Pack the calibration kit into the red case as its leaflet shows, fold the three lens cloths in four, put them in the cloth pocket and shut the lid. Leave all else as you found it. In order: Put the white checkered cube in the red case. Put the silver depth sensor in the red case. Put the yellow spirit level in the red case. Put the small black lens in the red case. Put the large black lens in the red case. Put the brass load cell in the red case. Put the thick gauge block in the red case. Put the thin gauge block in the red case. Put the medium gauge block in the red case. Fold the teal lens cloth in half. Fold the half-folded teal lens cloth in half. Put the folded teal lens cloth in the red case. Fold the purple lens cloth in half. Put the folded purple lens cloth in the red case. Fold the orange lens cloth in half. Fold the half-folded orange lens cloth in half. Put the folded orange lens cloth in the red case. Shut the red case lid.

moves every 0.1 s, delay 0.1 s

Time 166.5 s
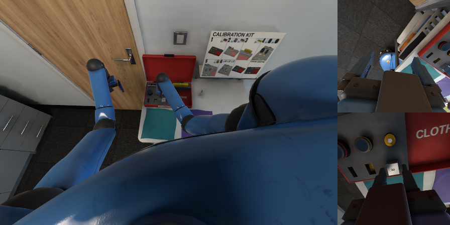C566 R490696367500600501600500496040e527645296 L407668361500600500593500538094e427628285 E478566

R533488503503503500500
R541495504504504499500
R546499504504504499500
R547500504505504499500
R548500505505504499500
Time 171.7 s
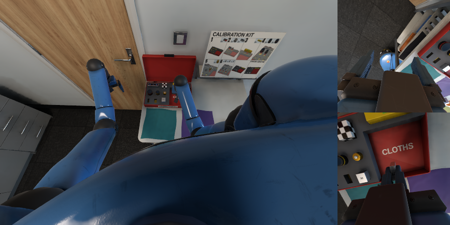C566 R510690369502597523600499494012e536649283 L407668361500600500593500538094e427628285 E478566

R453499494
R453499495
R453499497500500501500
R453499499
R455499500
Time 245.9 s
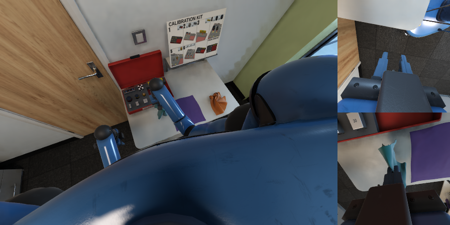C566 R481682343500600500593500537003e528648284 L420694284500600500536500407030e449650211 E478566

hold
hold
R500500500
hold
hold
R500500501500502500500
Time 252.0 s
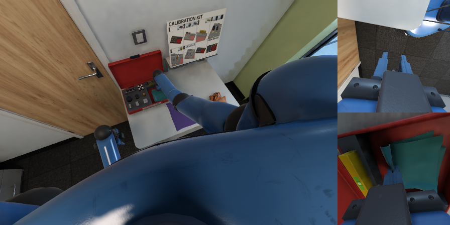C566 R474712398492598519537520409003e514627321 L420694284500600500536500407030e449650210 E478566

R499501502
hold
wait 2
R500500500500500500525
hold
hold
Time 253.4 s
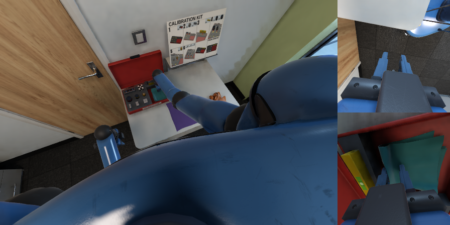C566 R474712399492598519537520409028e513626322 L420694284500600500536500407030e449650211 E478566

R497481508 L500501503
R498476505 L500501505
R499470502 L500501506
R499467496 L500501506
R498470482498500500500 L500502507
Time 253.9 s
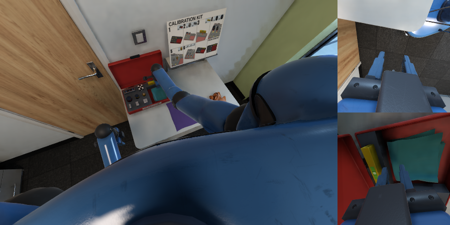C566 R473699402492598519537520409028e514628320 L420695287500600500536500407045e448650213 E478566

R497477467496500499500 L499502508
R496488457494500497500 L499502508
R494497451494500497500 L499502509
R494501449494500497500 L499502509
R495501449493500497500 L500502509500499500500
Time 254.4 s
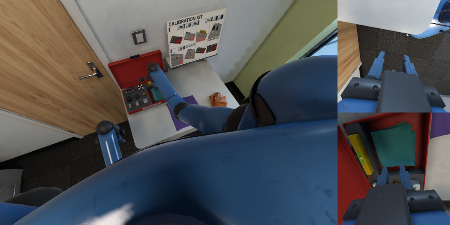C566 R471691381495599511538512408028e517638306 L420696292500600500536500407045e446651217 E478566

R495501449493500498500 L500502509
R495503449493500498500 L500502509
R497505449495500498500 L500502508
R498507449496500498500 L499502509
R500509451 L499502509
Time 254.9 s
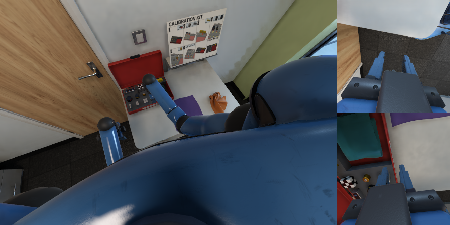C566 R469692353499600501538501407028e521645291 L420698296500600500537500407045e444651222 E478566

R501510453 L500502508
R501510457 L500501508
R502510463 L499501507
R502509469 L499501506
R501507474 L500501505
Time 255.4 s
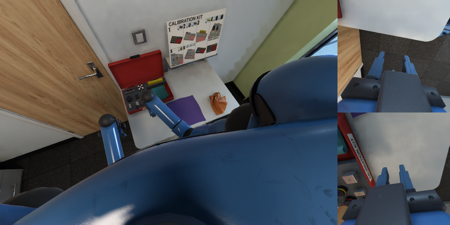C566 R469697332500600500538500407028e528649280 L419699301500600500537500407045e443651225 E478566

R501505479 L500501504500499500500
R501504484 L500501503
R500502491 L500500502
hold
hold
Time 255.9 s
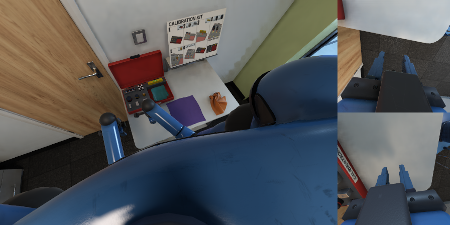C566 R469699322500600500538500407028e533650274 L419699303500600500538500407045e442651227 E478566

hold
hold
hold
L500500499
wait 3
B500498500
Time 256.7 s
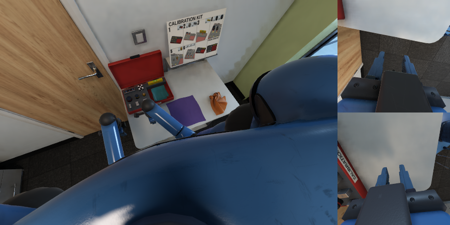C566 R470699322500600499538499407028e533650274 L419699302500600500538500407045e443651226 E478566

B500492500
L500499500 B500484500
B500476500
B500469500
B500461500
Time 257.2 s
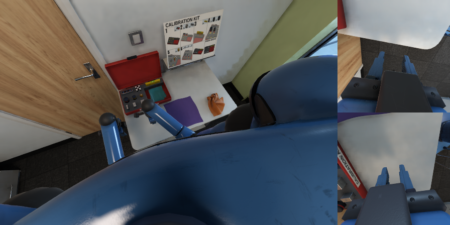C566 R470699322500600500538500407028e534650275 L419699302500600500538500407045e443651227 E478566

B501455500
B501450500
B500447500
B500443500
R501500500 B501441500
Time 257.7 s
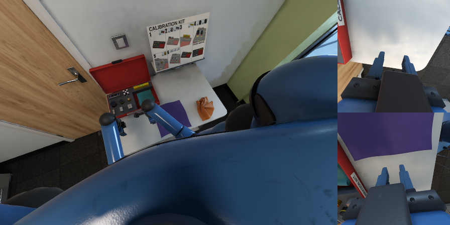C566 R470699322500600499538499407028e533650274 L419699302500600500538500407045e443651227 E478566

B501440500
B500441500
B500442500
B500445500
B500449500
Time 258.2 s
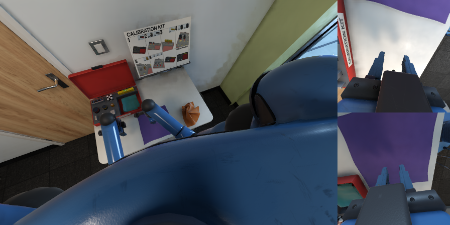C566 R469699322500600499538499407028e532650274 L419699302500600500538500407045e442651226 E478566

B500453500
B501459500
B501466500
B500474500
B500481500
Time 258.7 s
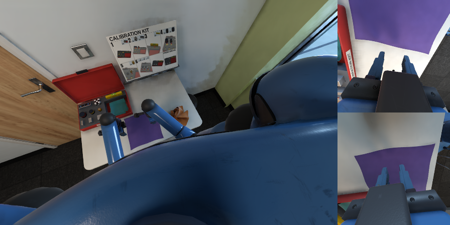C566 R469699321500600499538499407028e532650273 L418699302500600500538500407045e441651226 E478566

B500489500
hold
hold
hold
hold
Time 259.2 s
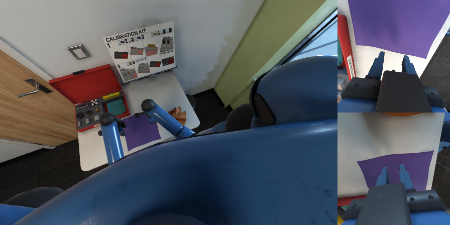C566 R470699322500600500538500407028e533650274 L419699302500600500538500407045e443651227 E478566

hold
hold
R501505500500500500517 L501505500
R500511499 L500511500
R500516499500501500500 L500517500500501500500
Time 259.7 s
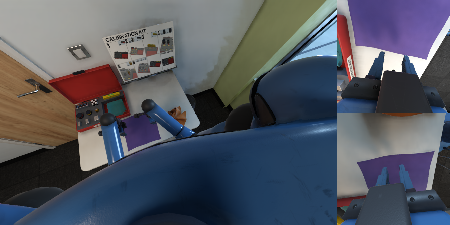C566 R470701322500600499538499407028e532650274 L419701302500600500538500407045e442651226 E478566

R500520500 L501521501
R501523500501501501500 L502523501500501500500
R501522500 L501522501
R501518499 L501518500
R500512500500501500500 L501513500500501500500
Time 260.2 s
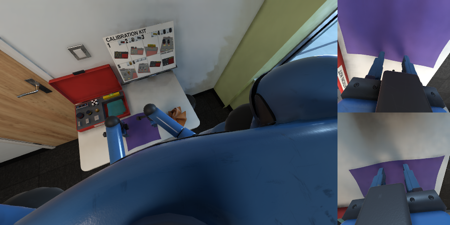C566 R470713321500600500536500407045e534650273 L420713303500600500536500407045e442651226 E478566

R500506500
R500501500 L499501500
hold
hold
L501500500
R500501500
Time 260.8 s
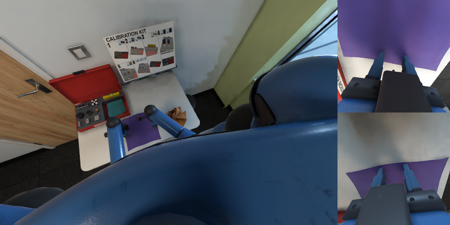C566 R470715321500600500536500407045e534650273 L420715303500600500535500407045e443651226 E478566

L500501500
R500501500 L500502500
R500501500
R500501500
R500501500 L500500500
